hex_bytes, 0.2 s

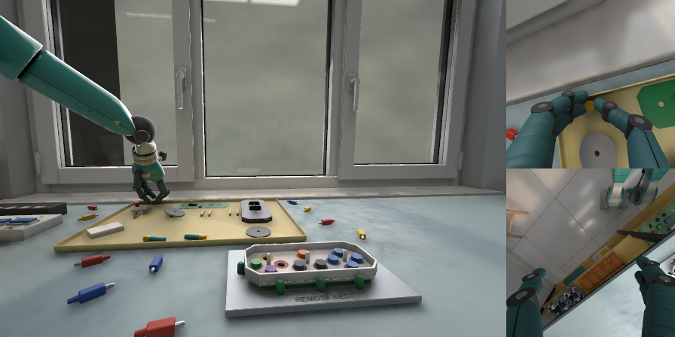R 369 -54 -30, 0 100 0, -83 0 56, 126, tips 0 -75 146, 12 74 147, -12 74 147. L -311 156 621, -14 85 50, 95 26 -17, 8, tips 0 13 145, 12 -11 146, -12 -14 147. Base. Head 34 6. Camera 183, 0 10 100, 100 0 0

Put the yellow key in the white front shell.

8008008008008008000008008008008008008008008008008477D8779800800800FFF80080080080080080080080D7FF800800800800800
